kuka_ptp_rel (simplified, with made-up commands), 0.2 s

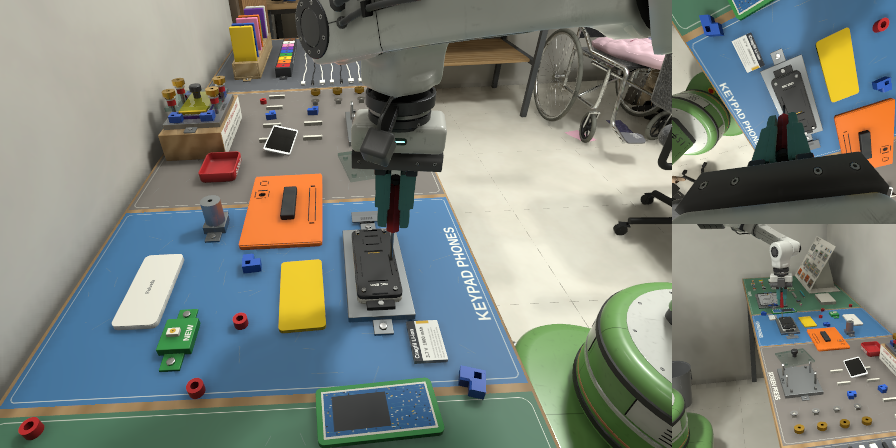R joints -77 83 116 128 -68 -74 44, 597 76 915, 0 0 -100, 99 -16 0, 15. Torso joints 502. Base. Camera 660 476 1208, 1 -79 -61, -100 1 -4

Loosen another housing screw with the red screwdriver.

PTP_REL {A1 -2.90, A2 -0.33, A3 -0.57, A4 -0.74, A5 -0.45, A6 -0.37, A7 24.34}
GRIP(0.0)
